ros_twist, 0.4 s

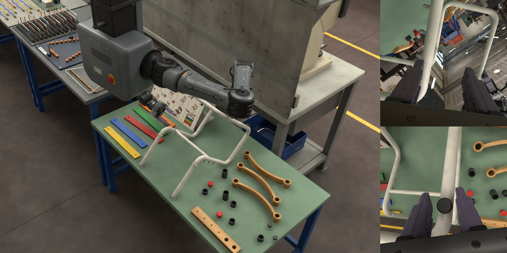R 350 -377 376, 4 17 -98, 5 -99 -17, 36. L 311 -9 144, -1 -99 -15, 69 -12 72, 56. Base. Camera -913 -1208 1593, 57 49 -66, 67 -74 3

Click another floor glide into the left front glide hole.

right_twist: {linear: {x: 0.017, y: -0.043, z: 0.095}, angular: {x: 0.04, y: -0.15, z: -0.21}}
right_gripper: {position: 0.030}
left_twist: {linear: {x: 0.000, y: 0.000, z: 0.000}, angular: {x: 0.00, y: 0.00, z: 0.00}}
left_gripper: {position: 0.056}
cmd_vel: {linear: {x: 0.000, y: 0.000}, angular: {z: 0.000}}
